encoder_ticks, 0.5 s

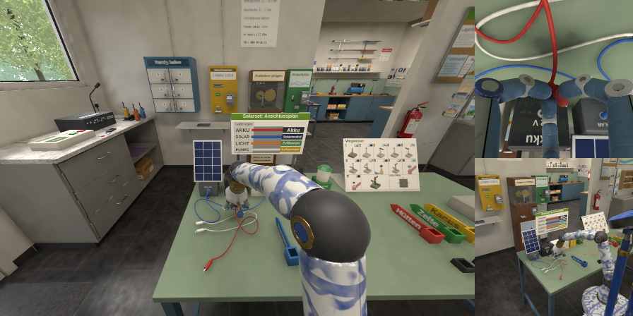R joints -6 17 15 96 -10 46 -44, 573 157 823, 37 8 -93, 32 93 20, 9, tips 0 -12 131, 11 8 132, -11 0 131. Torso joints 273. Base. Camera 32 150 1328, 90 -1 -45, -1 -100 0
1980,2240,2219,3142,1933,2572,1547,9,0,-12,131,11,8,132,-11,0,131,273,0,0,2048

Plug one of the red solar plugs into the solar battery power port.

1869,2332,2076,3096,1852,2430,1993,0,0,-9,129,2,1,126,-3,1,126,273,0,0,2048
